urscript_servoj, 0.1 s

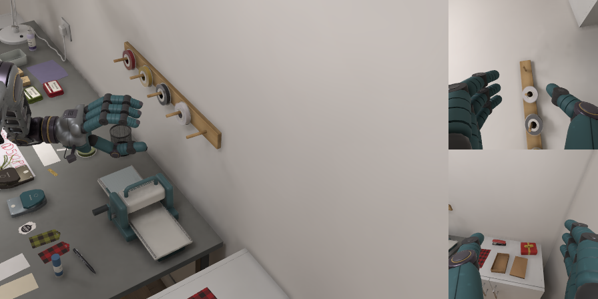R joints 30 35 32 142 -46 -44 64, 624 81 576, 60 77 -22, 80 -60 7, 202, tips 0 -119 232, 37 116 235, 0 116 235, -37 116 235. L joints 104 62 -4 68 92 102 -158, 155 967 392, 99 15 6, 3 17 -98, 119, tips 0 75 231, 37 -72 234, 0 -72 234, -37 -72 234. Torso joints 291. Camera 632 -354 1539, -11 74 -66, 98 19 4
servoj([0.5207, 0.6130, 0.5578, 2.4706, -0.8064, -0.7615, 1.1167]) # right
rq_move(0) # right
set_thumb([0.000, -0.119, 0.232]) # right
set_index([0.037, 0.116, 0.235]) # right
set_middle([0.000, 0.116, 0.235]) # right
set_ring([-0.037, 0.116, 0.235]) # right
servoj([1.8099, 1.0748, -0.0644, 1.1813, 1.6079, 1.7860, -2.7624]) # left
rq_move(105) # left
set_thumb([0.000, 0.075, 0.231]) # left
set_index([0.037, -0.072, 0.234]) # left
set_middle([0.000, -0.072, 0.234]) # left
set_ring([-0.037, -0.072, 0.234]) # left
set_torso([0.291])

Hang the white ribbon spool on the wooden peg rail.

servoj([0.5200, 0.6123, 0.5578, 2.4704, -0.8056, -0.7604, 1.1169]) # right
servoj([1.8118, 1.0829, -0.0652, 1.1639, 1.5982, 1.7987, -2.7548]) # left
rq_move(104) # left
set_thumb([0.000, 0.076, 0.231]) # left
set_ring([-0.037, -0.073, 0.234]) # left
